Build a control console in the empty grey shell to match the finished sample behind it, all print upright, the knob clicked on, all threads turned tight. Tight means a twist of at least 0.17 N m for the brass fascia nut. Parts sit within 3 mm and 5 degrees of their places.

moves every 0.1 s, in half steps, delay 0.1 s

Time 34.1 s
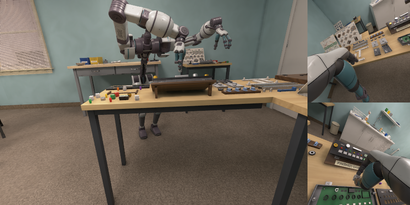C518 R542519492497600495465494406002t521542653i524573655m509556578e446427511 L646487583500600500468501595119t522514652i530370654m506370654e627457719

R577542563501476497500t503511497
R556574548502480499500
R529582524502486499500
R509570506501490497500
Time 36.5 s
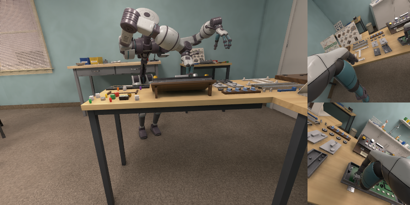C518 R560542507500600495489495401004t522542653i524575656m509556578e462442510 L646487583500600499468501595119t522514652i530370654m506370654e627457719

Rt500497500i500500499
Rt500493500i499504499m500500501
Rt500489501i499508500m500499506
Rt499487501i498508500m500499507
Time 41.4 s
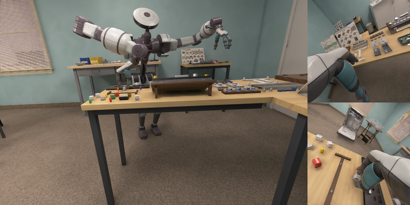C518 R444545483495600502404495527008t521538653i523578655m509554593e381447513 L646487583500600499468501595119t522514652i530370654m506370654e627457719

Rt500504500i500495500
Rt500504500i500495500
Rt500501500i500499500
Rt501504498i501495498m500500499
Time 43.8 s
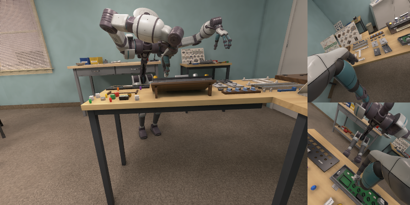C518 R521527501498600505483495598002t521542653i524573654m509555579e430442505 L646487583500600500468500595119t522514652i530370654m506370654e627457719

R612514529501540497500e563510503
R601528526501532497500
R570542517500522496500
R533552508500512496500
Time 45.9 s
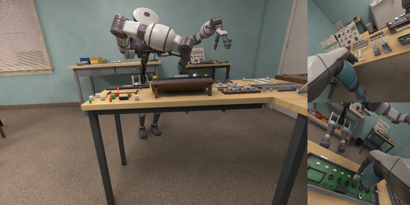C518 R546542507500600505515495599002t522542653i524573654m509556579e446451504 L646487583500600499468501595119t522514652i530370654m506370654e627456719

Rt501505499i500495499
Rt500499500i500499500
Ri500501500
Rt500499500
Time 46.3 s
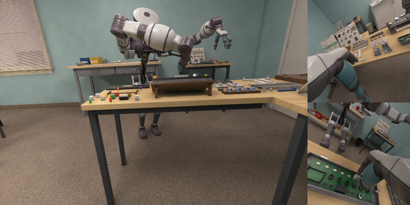C518 R545542507500600505515495599003t522541653i524574655m509556579e446451504 L646487583500600499468501595119t522514652i530370654m506370654e627456719

Ri500501500
R500500500t500499500i500501500
Rt500495500i499505500m500500501
Rt500493500i499507500m500501504
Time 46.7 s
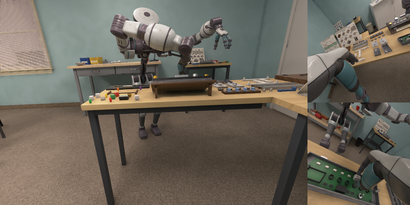C518 R545542507500600505515495599005t521540653i524575655m509556579e446451504 L646487583500600499468501595119t522514652i530370654m506370654e627456719

Rt500495500m500499508
Ri499506500m500499505
Ri499506501m500499508
Ri498507501m500499506
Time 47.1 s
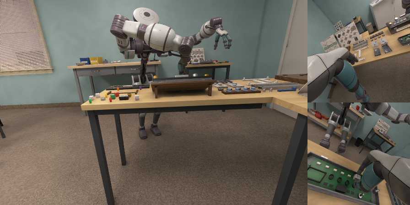C518 R545541507500600505515495599012t521534653i524579654m509555585e446451504 L646487583500600499468501595119t522514652i530370654m506370654e627456719

R500494500i499502500m500500506
R500480500i500499500
R500458500500492500500
R500436500500476500500i500498500
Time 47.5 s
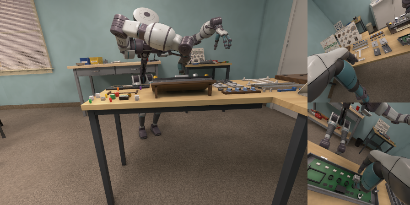C518 R546540507500600505515495599015t521534653i523584655m509554592e446450504 L646487583500600499468501595119t522514652i530370654m506370654e627456719

R489420486498458501500
R469416465498442501500e528460515
R446436440501428502500
R429468417499416503500
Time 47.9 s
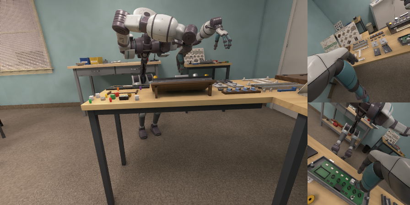C518 R542524504500600504486496599015t521534653i523583655m509555592e450443506 L646487583500600499468501595119t522514652i530370654m506370654e627456719

R420496406499408503500
R416502404498402504500e502490503
R416500408496400505500e483478503
R419496412496398505500e463472502
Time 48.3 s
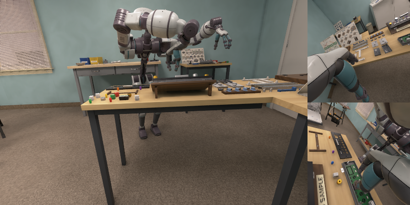C518 R525520485499600504427496569015t521534653i523582655m509555592e451442507 L646487583500600500468501595119t522514652i530370654m506370654e627457719

R421496412495396503500e454442510
R420502413497398502500e439434512
R421496415497398502500e407454506
R420498413497398502500e381478502
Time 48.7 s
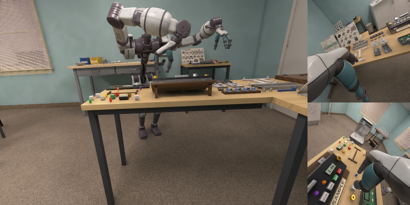C518 R508520466497600501400497499015t521534653i523582655m509555592e440433508 L646487583500600499468501595119t522514652i530370654m506370654e627457719

R418502410496398500500e365484507
R415498407497398499500e351488515
R412498409497398499500e340502523
R411498407496404498500e339514530
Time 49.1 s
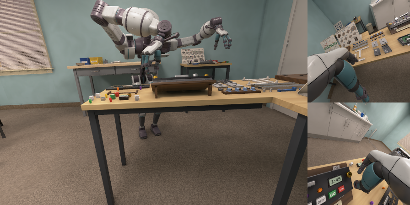C518 R493520449496600499422496437015t521534653i523582655m509555592e413429510 L646487583500600499468501595119t522514652i530370654m506370654e627457719

R415514409498412497500e343558525
R422534414498420497500e359592520
R437560433498434497500e398590514
R466574465498450497500e440564509
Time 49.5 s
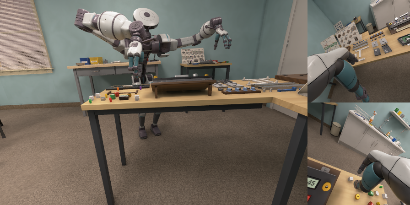C518 R473523428498600497487497401015t521534653i523582655m509555592e382440514 L646487583500600499468501595119t522514652i530370654m506370654e627457719

R488564489496470498500e470538505
R497542499496486498500
R500520500
hold
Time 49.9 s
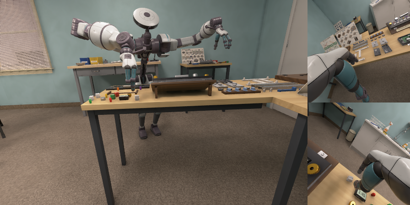C518 R469535423500600496512496401015t521534653i523582655m509555592e375449515 L646487583500600499468501595119t522514652i530370654m506370654e627457719

hold
R500500500
hold
hold
hold
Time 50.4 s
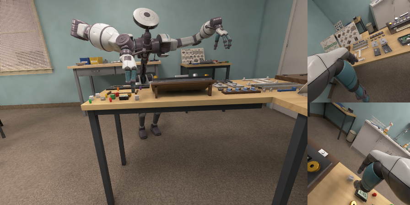C518 R469536423500600495512495401015t521534653i523582655m509555592e374450515 L646487583500600499468501595119t522514652i530370654m506370654e627457719

R506506499
R513516499
R518528498
R518536498
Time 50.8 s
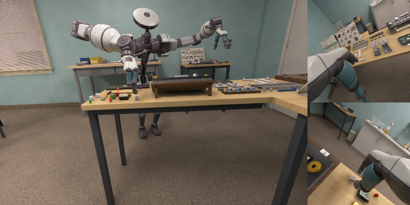C518 R470539423500600495512495401015t521534653i523582655m509555592e376450515 L646487583500600499468501595119t522514652i530370654m506370654e627457719

R512532500
R504520500
R500508500
hold
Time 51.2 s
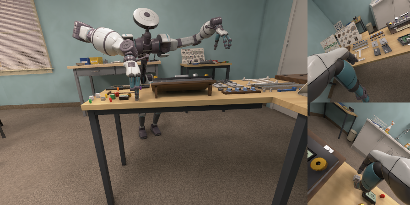C518 R472544423500600495512496401015t521534653i523582655m509555592e378453513 L646487583500600500468501595119t522514652i530370654m506370654e627457719

hold
Rt500503500i500497500
Rt500504500i500495500
hold
Rt500504500i501495500
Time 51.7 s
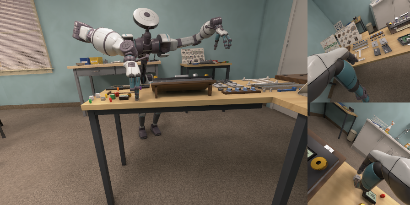C518 R472545423500600495512495401010t521536653i523579655m509555592e378453513 L646487583500600499468501595119t522514652i530370654m506370654e627457719

Rt500503500i501495500
Rt500503500i501495500
Rt500503500i500495500
Rt500501500i500499500
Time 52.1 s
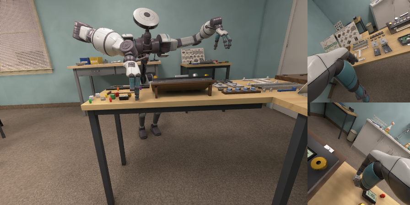C518 R472544423500600495512495401004t521540653i524574655m509555592e378453513 L646487583500600499468501595119t522514652i530370654m506370654e627457719

Rt500503499i500496499
Rt501508498i502492497m500500496
Rt501511497i502489496
Rm500500496
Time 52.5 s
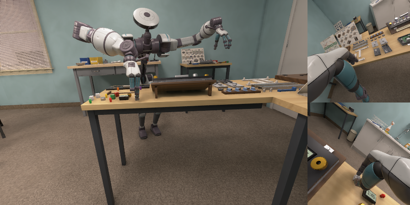C518 R472544423500600495512495401003t522540653i524572655m509555590e378453513 L646487583500600499468501595119t522514652i530370654m506370654e627457719

Rt501512497i501490497m500500496
Rm500500496
Rm500500496
Rt501511497m500500496
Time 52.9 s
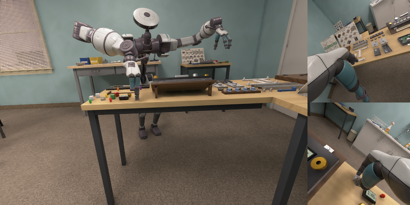C518 R472544423500600495512495401002t521541653i524572655m509555585e378453513 L646487583500600499468501595119t522514652i530370654m506370654e627457719

hold
Rt501505499i501494499m500500499
Rt501500500i500499500m500500502
Rt500499500i500501500
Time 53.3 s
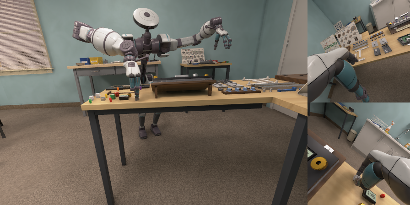C518 R472544423500600495512495401002t521541653i524573655m509555582e378453513 L646487583500600499468501595119t522514652i530370654m506370654e627457719

hold
Rt500499500i500501500
Rt500499500i500501500
Rt500496500i499504500
Ri499504499
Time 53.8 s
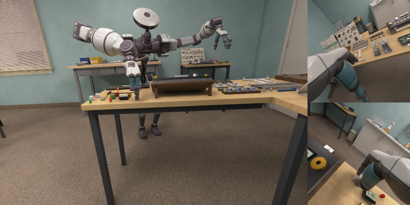C518 R472544423500600495512495401006t521539653i524575655m509555584e378453513 L646487583500600499468501595119t522514652i530370654m506370654e627457719

Rt500498500m500500502
Ri500502500m500499504
R500502500t500501500m500498505
R500506500m500499505
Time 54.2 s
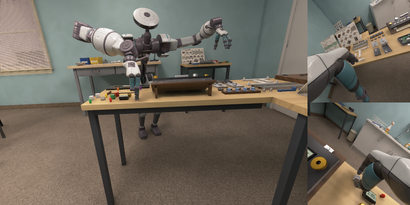C518 R472545423500600495512495401010t521536653i523578654m509555586e378453513 L646487583500600499468501595119t522514652i530370654m506370654e627457719

R500506500
Rm500501503
hold
hold
Rt500504500i500497500
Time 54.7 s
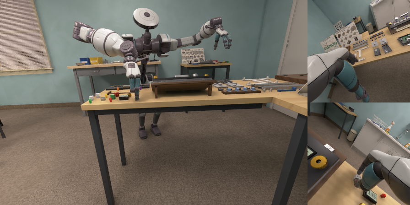C518 R472545423500600495512495401009t521537653i523579655m509554592e378454513 L646487583500600499468501595119t522514652i530370654m506370654e627457719

Rt500505500i500495500
Rt500505500
Rt500505500i501495500
Rt500501499i500498499
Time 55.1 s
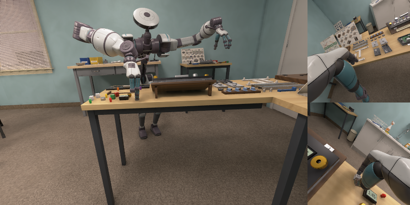C518 R472545423500600495512495401003t521541653i524575655m509554592e378454513 L646487583500600499468501595119t522514652i530370654m506370654e627457719

Rt501505498i501494498m500500499
Rt501510497i502490497m500499496
Rt501512497i502489497
Rt501511497m500500496
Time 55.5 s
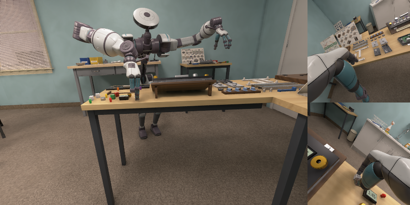C518 R472545423500600495512495401001t521542653i524574655m509554590e378454513 L646487583500600499468501595119t522514652i530370654m506370654e627457719

Rt501511497m500500496
Rm500500496
Rm500500496
hold
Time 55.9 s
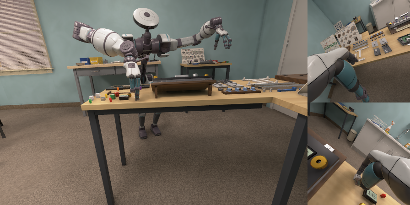C518 R472545423500600495512495401001t521542653i524574655m509554585e378454513 L646487583500600499468501595119t522514652i530370654m506370654e627457719

R500494500m500500496
R500480500
R500460500
R498440501500502500500m500501498e495472508
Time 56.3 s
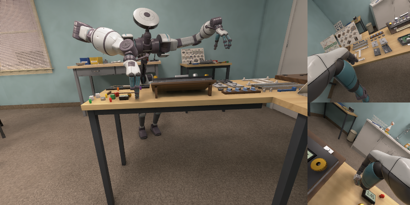C518 R472544423500600495512495401001t521542653i524574655m509554581e378453513 L646487583500600499468501595119t522514652i530370654m506370654e627457719

R498416501e491460513
R501396502502504499500e497450514
R515394516t502511497m500501499e500456512
R540412541501504502500e500484504
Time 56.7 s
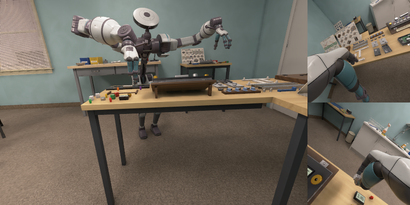C518 R473523423501600496510495401001t521542653i524574655m509555579e376445515 L646487583500600500468500595119t522514652i530370654m506370654e627457719

R563438562500506500500
R576476580501506502500
R584496589501506502500
R588502591501506502500e556478484
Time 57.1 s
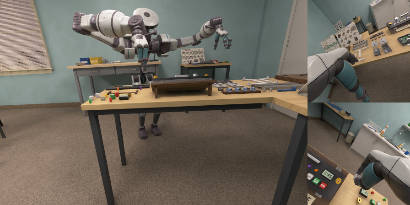C518 R486512438501600495506495400002t522542653i524574655m509556579e379441515 L646487583500600500468501595119t522514652i530370654m506370654e627457719

R586504592501506502500e563476484
R585502591500508500500e566476485
R585502591500508500500e573476485
R585500591501506502500
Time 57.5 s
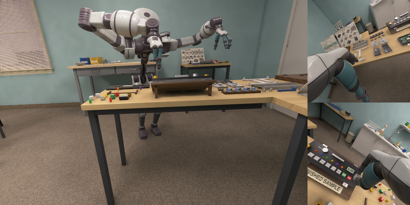C518 R505513457501600495500495400002t522542653i524574655m509556579e392436512 L646487583500600500468500595119t522514652i530370654m506370654e627457719

R585502591503506501500
R584502589503506501500
R584502589501506502500e597482493
R585500591500506500500e603478499
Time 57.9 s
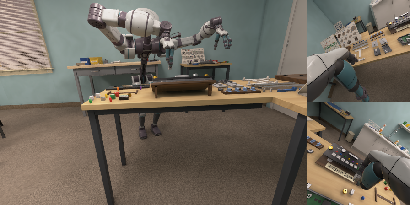C518 R524513477500600495496495400002t522542653i524574655m509556579e410433509 L646487583500600500468500595119t522514652i530370654m506370654e627457719

R585500591500506500500
R584500589501506502500
R582512585501506502500
R576532580502506499500
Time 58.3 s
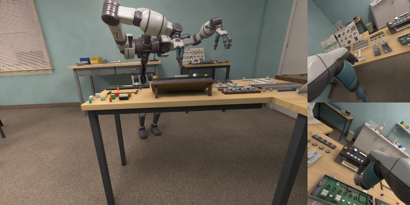C518 R542513496500600495491495401002t522542653i524574655m509556579e433429509 L646487583500600500468500595119t522514652i530370654m506370654e627457719

R557560561502504499500e589524506
R530590533500504500500
R509596511
R500580500502502499500
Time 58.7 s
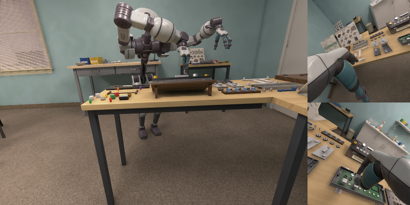C518 R553528507499600495487495401002t522542653i524574655m509556579e452435509 L646487583500600500468501595119t522514652i530370654m506370654e627457719

R499552498
R501530502
R501512502
hold
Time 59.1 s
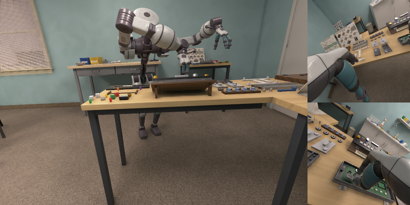C518 R553538507500600496486496401002t522542653i524574655m509556579e455442508 L646487583500600499468501595119t522514652i530370654m506370654e627457719

hold
hold
R498508501498500501500
R498514504499500503500
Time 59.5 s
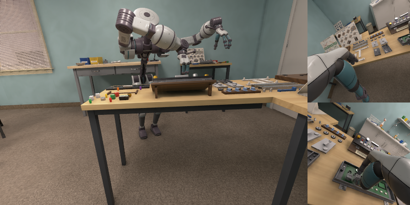C518 R553538507500600496486496401002t522542653i524574655m509556579e455443508 L646487583500600499468501595119t522514652i530370654m506370654e627457719

R498516504
R498512501
R500508500
R500502500
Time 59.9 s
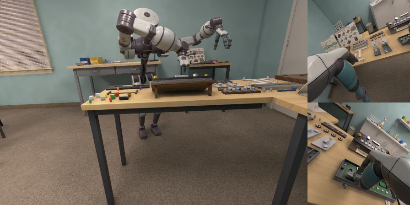C518 R552541508499600495486495401002t522543653i524574655m509556579e456444508 L646487583500600499468501595119t522514652i530370654m506370654e627457719

hold
hold
Rt501505499i500494499
Rt500499500i500499500
Ri500501500
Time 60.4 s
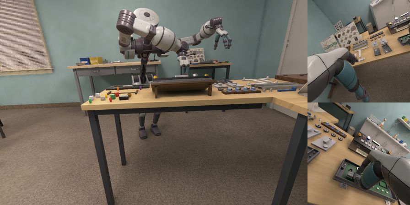C518 R552541508499600495486495401002t522543653i524574655m509556579e456444508 L646487583500600499468501595119t522514652i530370654m506370654e627457719

hold
Rt500498500i500500499
Ri500500499
Rt500493500i500504499m500500501
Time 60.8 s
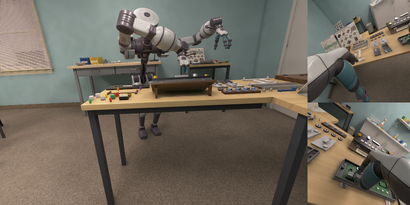C518 R552541507499600495486495401003t522542653i524576655m509556579e456444508 L646487583500600499468501595119t522514652i530370654m506370654e627457719

Rt499489501i499507500m500500502
Rt499488501i499507500m500498509
Rt499487501i499503500m500498510
R499494503t499487501m499499509
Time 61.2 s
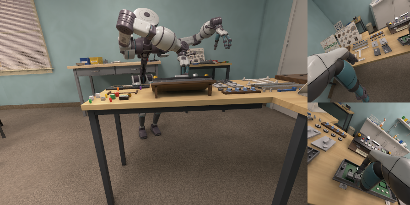C518 R552541507499600495486495401009t522540652i523583655m509555582e456444508 L646487583500600499468501595119t522514652i530370654m506370654e627457719

R499482503t499487502i500499500m500500503
R491468496498506501500t499494501m500500503
R470456483500516500500t500503500m500501503
R444462467500530500500t501506500
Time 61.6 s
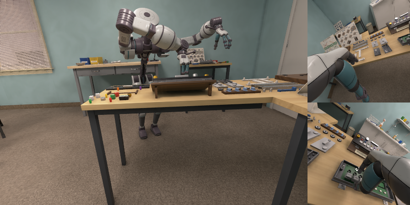C518 R552538507498600495485495401021t521527653i523583655m509554590e455442508 L646487583500600499468501595119t522514652i530370654m506370654e627457719

R416478449500542500500e449486494
R399494441500552500500t500503500e443498491
R391500436501562502500e441508490
R390502434501570502500e454488498
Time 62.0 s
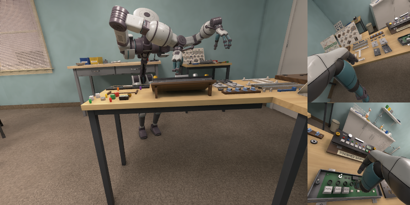C518 R535532498498600496457495410015t522533653i523583655m509555593e443439506 L646487583500600499468501595119t522514652i530370654m506370654e627457719

R391502436499574503500e464478503
R391500436499578503500e457494499
R391502436501580502500e457498499
R389502433501582502500e462488503
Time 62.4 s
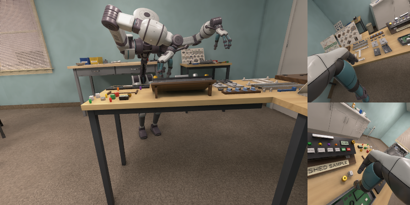C518 R511532485496600498416496446015t521533653i523583655m509555593e432438506 L646487583500600499468501595119t522514652i530370654m506370654e627457719

R389500433499582503500e458498501
R390498434499580503500
R389502435501578502500
R389502435501576502500
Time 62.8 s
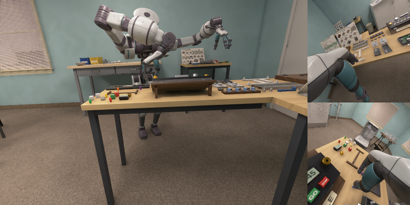C518 R487532471496600500400496504015t521533653i523583655m509555593e421438506 L646487583500600499468501595119t522514652i530370654m506370654e627457719

R390502434501572502500e445526499
R391502436500564500500e449520501
R392500438498558501500
R401504444498546501500
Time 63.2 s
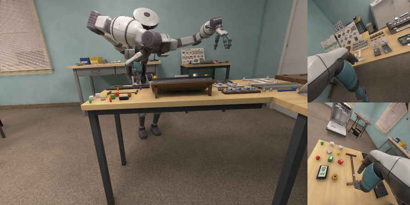C518 R463533457496600503416495555015t521533653i523583655m509555593e408444506 L646487583500600499468501595119t522514652i530370654m506370654e627457719

R418510452498534501500
R445516469501520502500
R476518484
R495512496498500501500
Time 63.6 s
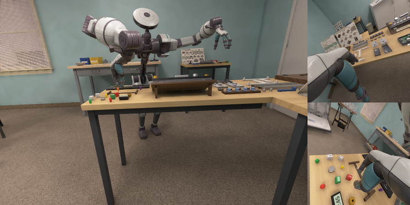C518 R446534448497600504434495575015t521533653i523583655m509555593e400449506 L646487583500600499468501595119t522514652i530370654m506370654e627457719

R500506500
hold
hold
hold
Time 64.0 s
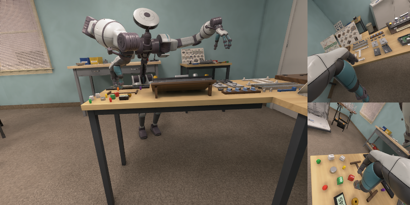C518 R444536447497600504435495576015t521533653i523583655m509555593e400450506 L646487583500600499468501595119t522514652i530370654m506370654e627457719

hold
hold
R494506499
R489514497500502500500
R483528496e494506501
